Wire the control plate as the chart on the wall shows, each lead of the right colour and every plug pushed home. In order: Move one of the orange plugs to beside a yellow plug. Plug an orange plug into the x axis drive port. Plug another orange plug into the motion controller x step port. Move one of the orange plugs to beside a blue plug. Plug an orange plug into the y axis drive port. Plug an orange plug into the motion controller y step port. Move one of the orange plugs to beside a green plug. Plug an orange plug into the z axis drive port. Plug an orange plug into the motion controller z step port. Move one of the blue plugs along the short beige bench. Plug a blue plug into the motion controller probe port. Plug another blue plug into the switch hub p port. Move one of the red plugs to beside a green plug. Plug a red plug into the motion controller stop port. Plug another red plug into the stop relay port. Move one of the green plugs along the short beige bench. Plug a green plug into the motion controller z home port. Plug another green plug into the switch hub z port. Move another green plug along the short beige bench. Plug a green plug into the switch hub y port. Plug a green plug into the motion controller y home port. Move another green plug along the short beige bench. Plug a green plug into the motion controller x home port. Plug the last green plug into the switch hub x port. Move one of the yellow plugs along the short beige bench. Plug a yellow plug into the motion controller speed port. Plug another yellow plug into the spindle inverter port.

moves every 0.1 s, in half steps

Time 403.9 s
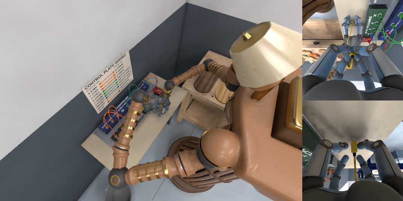C557 R516794404471586459522464409043t500469679i531500679m500531679r468500679e626733486 L505728390529587540407535492010t500514677i514500678m501485677r486500677e461703267

Lt502472479
R501498499500502500500 Lt502472479
R506498500504510499500 Lt502472479
R511498503509522498500 Lt502472479
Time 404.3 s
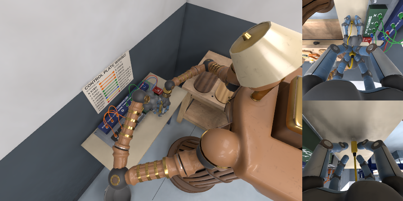C557 R516794405470587461519465408043t500469679i531500679m500531679r468500679e627733486 L505728390529587540407535492010t500514677i514500678m501485677r486500678e461703267

R515498505511530498500 Lt502472479m494537472
R517498506516536496500 Lt502472479
R515498508516538494500 Lt502472479
R514498506514538495500 Lt502472479
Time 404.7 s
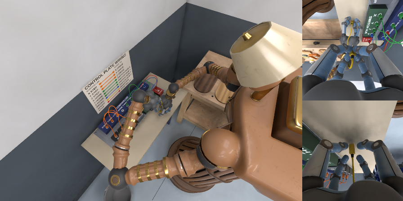C557 R519794407465591478493474404043t500469679i531500679m500531679r468500679e628738483 L505728390529587540407535492010t500514677i514500678m501485677r486500678e461703267

R513500505512530495500 Lt502472479
R508500503507520496500 Lt502472479
Lt502472479
R503498500 Lt502472479
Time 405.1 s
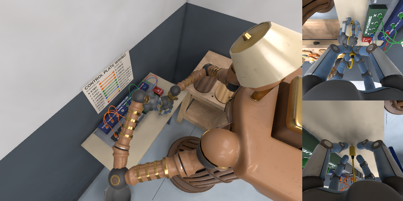C557 R520794408464593489477479405043t500469679i531500679m500531679r468500679e627741480 L505728390529587540407535492010t500514677i514500678m501485677r486500678e461703267

Lt502472479
Lt502471479
Rt500503500i497500500m500497500r503500500 Lt502471479
Rt500505500i495500500m500495500r505500500 Lt502472479
Rt500505500i495500500m500495500r505500500 Lt502472479i456500462
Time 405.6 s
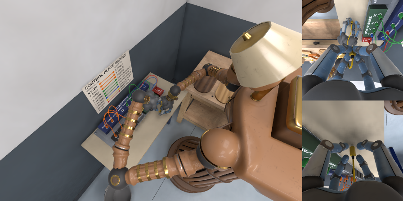C557 R520794409465593489477480405041t500470679i530500679m500530679r470500679e627741480 L505728390529587540407535492010t500514677i514500678m501485677r486500678e461703267

Rt500505500i495500500m500494500r505500500 Lt502471479
Rt500505500i495500500m500494500r505500500 Lt502471479
Rt500505500i495500500m500494500r505500500 Lt502471478r540503468
Rt500505500i494500500m500494500r506500500 Lt502471478
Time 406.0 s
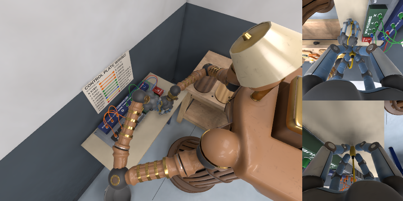C557 R520794409465593489477480405027t500477679i524500679m500523679r476500679e627741481 L505728390529587540407535492010t500514677i514500678m501485677r486500678e461703267

Rt500505500i494500500m500494500r506500500 Lt502471478
Rt500505500i494500500m500494500r506500500 Lt502471479
Rt500505500i494500499m500493499r506500499 Lt502471479
Rt500501500i494500500m500498499r506500500 Lt502471479
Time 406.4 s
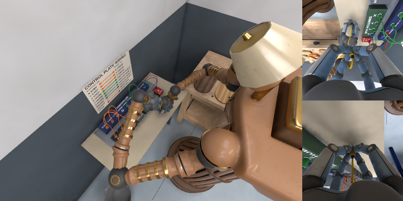C557 R520794409465593489477480405015t500482680i518500680m500517680r482500680e627741481 L505728390529587540407535492010t500514677i514500678m501485677r486500678e461703267

Rt500506497i491500496m500490495r509500496 Lt502471478i456501461
R501500499t500518488i474500483m500473482r525500483 Lt502471478
Rt500528480i461500468m500459469r539500468 Lt502471479m494536473
Rt500530478i458501464m499457465r542500465 Lt502471479
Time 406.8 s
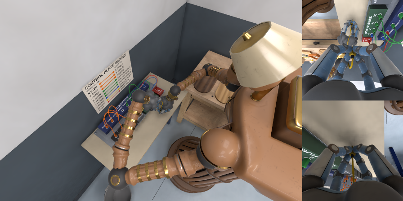C557 R520794409465593489477480405007t500486677i514499678m500513678r487499677e627741480 L505728390529587540407535492010t500514677i514500678m501485677r486500678e461703267

Rt500528480m499459467r539501468 Lt502471479
Ri460502466m500460467r537501469 Lt502471479
R501498499 L499500499t502471479
R503490500r538501469 L486506502499502501500t502471479
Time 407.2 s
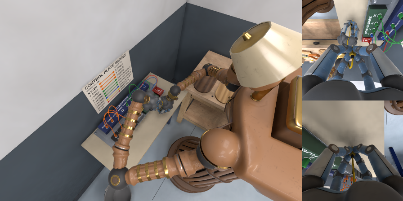C557 R521794409465593489477480405007t500487677i514499678m500513677r487500677e627741480 L504729390529587540407535492010t500514677i514500678m500485677r486500678e462703267

R504478502 L469514507497504503500t502471479
R506460503 L444528516494506505500t502471479e495492518
R504446504 L421538523491510505500t502471478e492488527
R503442506501502499500 L411542524490512507500t502471478e492488532
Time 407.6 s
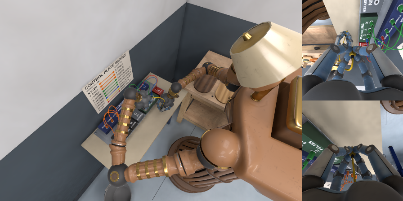C557 R521785410464593489477480405008t500486677i514499678m501513678r487500677e626738482 L490736394529590533405532497010t500514677i514500678m500485677r486500678e461702270

R500440506 L410544523491512508500t502471478e493490536
R494438505500504497500 L408544524493510510500t502471478e493488539
R487442504499508496500 L410544523491510511500t502471478
R474458502500512494500 L410544523491512511500t502471478
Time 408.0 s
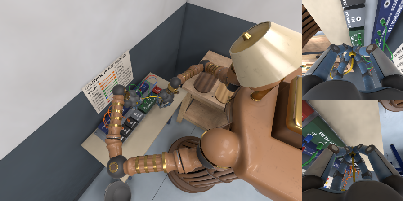C557 R519772411466594491471481406008t500486677i514500678m501514678r486500677e619734485 L469746399527593524404527503010t500514677i514500678m500485677r486500678e459700279

R463476501502516493500 L410544526491512511500t502471479
R459492502500516492500 L408544524492510512500t502471479e495484559
R460500504500518492500i459501465m499459466r540499467 L410544526494510511500t502471479e497486559
R460502504500518494500 L415548523494510511500t502471479e500492562
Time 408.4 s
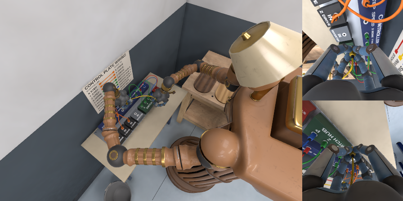C557 R510771412472596495458483411009t500486677i514500678m501514678r486501678e605732483 L448757405524596516403522511010t500514677i514500678m500485677r485500678e458697291

R462502505500518494500 L424554521494510511500t503471478e504500561
R463502507499518493500 L441562516495508510500t503471478e508510550
R463502507499518493500 L461570511497504508500t503471479e510520540
R464502506500516494500 L477570505498502507500t503471479m495536474e510526526
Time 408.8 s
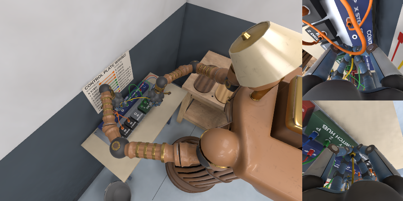C557 R501772414477597498445485418009t500486677i514500678m501514678r486501678e595732480 L436772408520597511403518515010t500514677i514500678m500485677r485500678e460699302

R470502506499514496500 L490562501t500472480i459500466m500540468r541500466e509528519
R478500506499512496500 L499542501e508522512
R487498504499508499500m498458465 L503524500
R494498500 L503510500
